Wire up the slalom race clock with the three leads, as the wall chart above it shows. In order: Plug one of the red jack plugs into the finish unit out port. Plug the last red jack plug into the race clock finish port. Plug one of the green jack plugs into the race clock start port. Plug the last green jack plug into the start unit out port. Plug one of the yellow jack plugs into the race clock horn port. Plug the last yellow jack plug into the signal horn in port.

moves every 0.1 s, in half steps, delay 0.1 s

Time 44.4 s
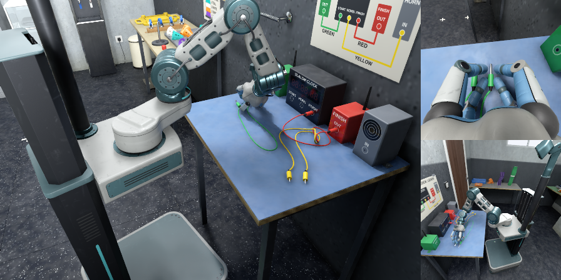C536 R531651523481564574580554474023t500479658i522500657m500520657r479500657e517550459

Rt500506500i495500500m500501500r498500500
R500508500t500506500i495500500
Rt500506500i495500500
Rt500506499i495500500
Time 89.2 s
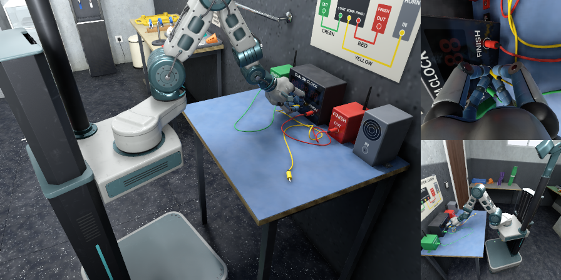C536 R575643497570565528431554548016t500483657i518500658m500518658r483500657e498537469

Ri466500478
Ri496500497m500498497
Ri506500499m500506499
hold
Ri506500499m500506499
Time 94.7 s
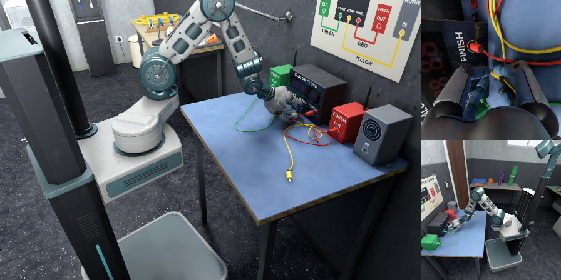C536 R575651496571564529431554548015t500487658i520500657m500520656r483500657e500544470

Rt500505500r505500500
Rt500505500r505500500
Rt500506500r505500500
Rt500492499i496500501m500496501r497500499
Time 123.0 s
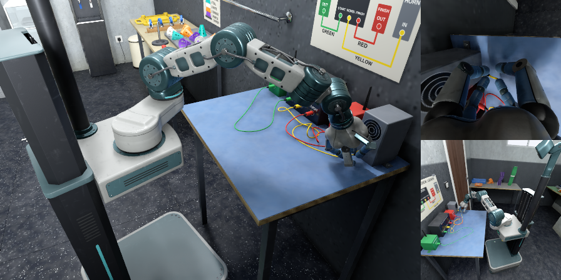C536 R601647421546587519417535543025t500483657i526500658m500527658r483500657e510564433

R518498510r498500501
R522500512t500498501r497500502
R522502514t500499501r498500501
hold
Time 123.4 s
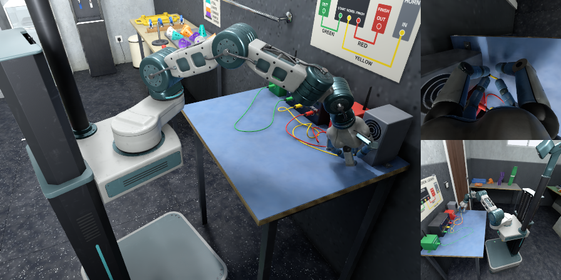C536 R602647421545587519417534544024t500484657i526500658m500527658r484500656e512564432

hold
R520500514
R520496514
R512500510
R502500502
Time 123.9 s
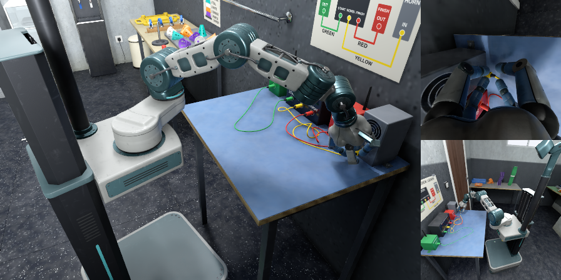C536 R604646423546587519417535543026t500483658i526500658m500528658r482500657e512564433

Rt500501500
R500504500
hold
hold
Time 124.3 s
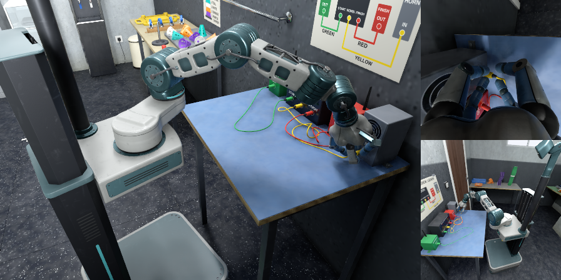C536 R604646423547586519417535543025t500483658i526500658m500527658r482500657e512564433

hold
R492502496
R484502494
R478498492
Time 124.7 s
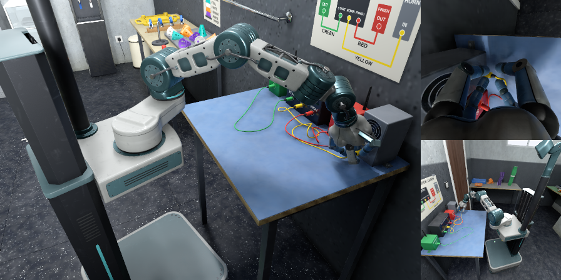C536 R603646422547586519417535543025t500483658i526500658m500526658r481500658e511564433

R478492490
R476474488
R472460488
R474456490
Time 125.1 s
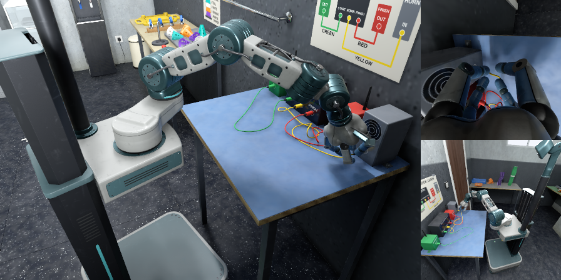C536 R598642420547586519417535543023t500484658i526500658m500526658r482500658e508561433

R478464494
R490480496
R496494498
hold
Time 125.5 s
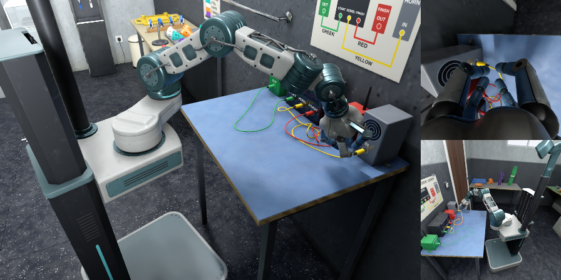C536 R595636419547586519417535543023t500484658i526500658m500526658r482500658e504556433

R500500500
R500502500
R508514502
R516526504
R518534506
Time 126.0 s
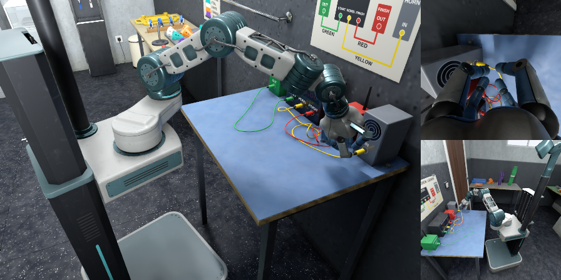C536 R595637419546587519417535543023t500484658i526500658m500526658r482500658e505557433

R516536506
R512532504
R508524502
R506514502
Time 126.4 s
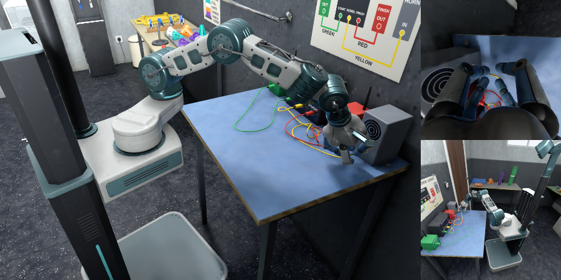C536 R599645420546587519417535543023t500484658i526500658m500526658r482500658e508561432

R510504504
R512500506
R512500506
R512500504
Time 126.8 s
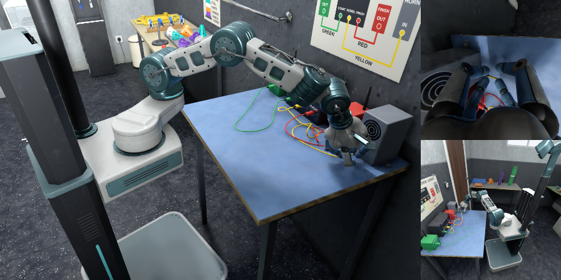C536 R601646421546587519417535543023t500484658i526500658m500526658r483500657e510563433

R516500506
R520500508t500499501r498500501
R522500510t500498501
R520502510
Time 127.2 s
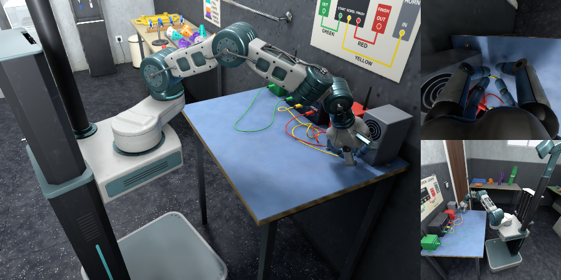C536 R603646421546587519417535543023t500485657i526500658m500527658r482500657e512564433

R508506504r501500500
hold
R504502502
R504498502
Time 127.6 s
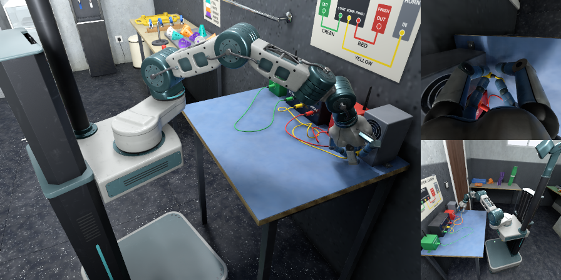C536 R604646422546587519417535543025t500483658i526500658m500527658r482500657e513564433

hold
R502500500
R500502500
hold
hold
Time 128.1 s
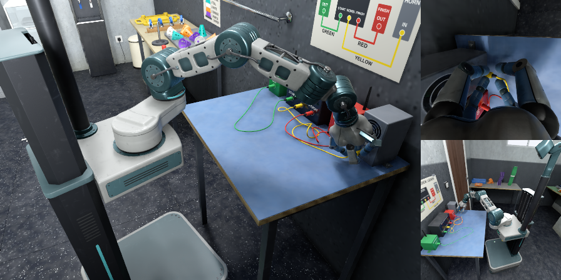C536 R604646422546587519417535543025t500483658i526500658m500527658r482500657e513564433

R492502494
R484502492
R480500490e484498498
R480492490e480496500
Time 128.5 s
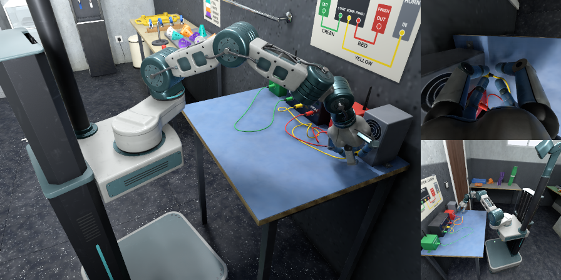C536 R602646421546586519417535543025t500482658i526500658m500526658r481500658e511563433

R476474490
R472458490
R474456490
R480464492
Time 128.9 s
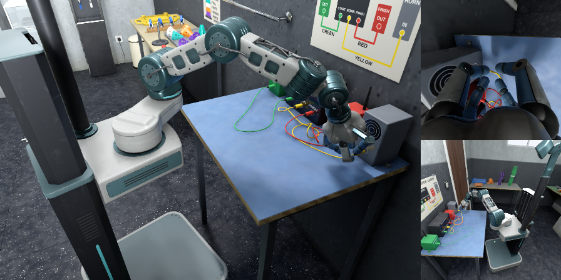C536 R596639419547586519417536543024t500483658i526500658m500526658r482500657e505559433

R488482496
R496494498
hold
hold
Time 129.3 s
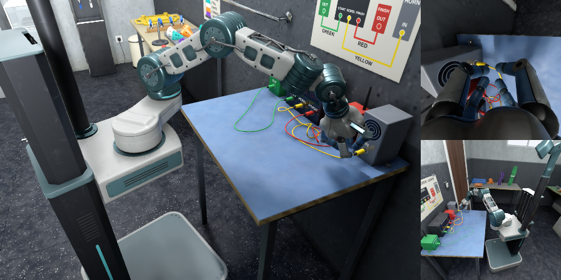C536 R595636418546587519417535543024t500483658i526500658m500526658r482500657e504557433

R506514504
R514528506
R518536508
R516534506
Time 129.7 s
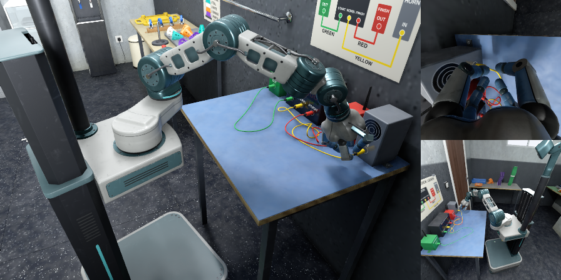C536 R597640419546587519417535543024t500483658i526500658m500526658r482500657e506559433

R510532506
R508524502
R508514502
R510504504
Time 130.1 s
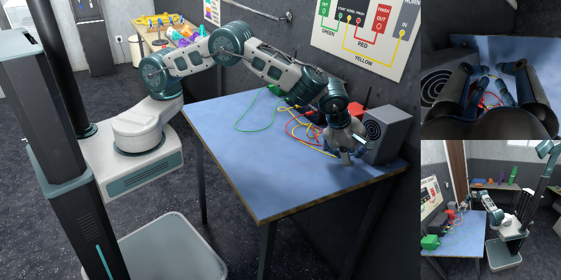C536 R599646420546587519417535543024t500483658i526500658m500526658r482500657e509563432

R512500506
R512500506
R512500504
R514500506
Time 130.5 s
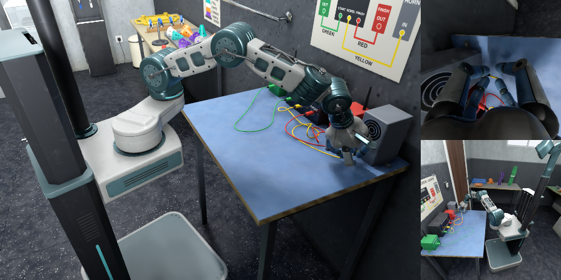C536 R601646421546587519417535543024t500484658i526500658m500526658r484500657e511563433

R518500508r498500501
R520500508
R514506506
R506506502
